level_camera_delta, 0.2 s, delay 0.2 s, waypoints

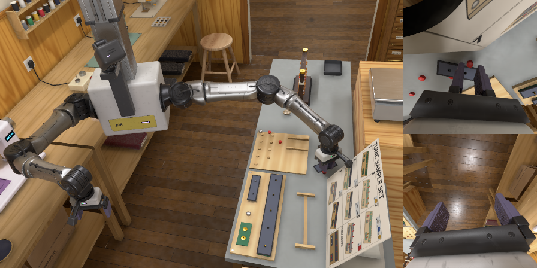R -504 1007 767, 0 100 0, -100 0 -1, 94. L 387 1196 1060, 0 100 0, -91 0 -42, 23. Base. Camera 1243, -8 66 74, 99 12 0

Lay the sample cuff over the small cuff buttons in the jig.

R500500500 L499505500500502500500 B500500500
